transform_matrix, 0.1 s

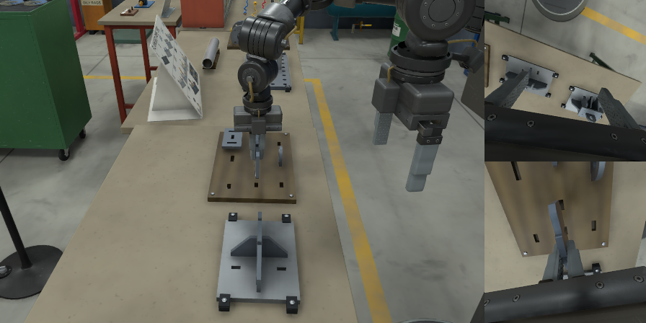R 567 -253 947, 0 1 -100, -100 5 0, 8. L 423 141 1172, 0 0 -100, 0 100 0, 110. Camera 684 610 1482, -8 -84 -54, -100 9 0
right matrix: -0.049 -0.999 -0.002 0.567 -0.999 0.049 0.006 -0.253 -0.006 0.002 -1.000 0.947; gripper: 0.008
left matrix: -1.000 -0.001 -0.001 0.423 -0.001 1.000 0.001 0.141 0.001 0.001 -1.000 1.172; gripper: 0.110

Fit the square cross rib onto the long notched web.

right matrix: 0.220 -0.975 -0.002 0.567 -0.975 -0.220 -0.002 -0.221 0.002 0.003 -1.000 0.983; gripper: 0.000
left matrix: -1.000 -0.003 -0.001 0.422 -0.003 1.000 0.000 0.141 0.001 0.000 -1.000 1.172
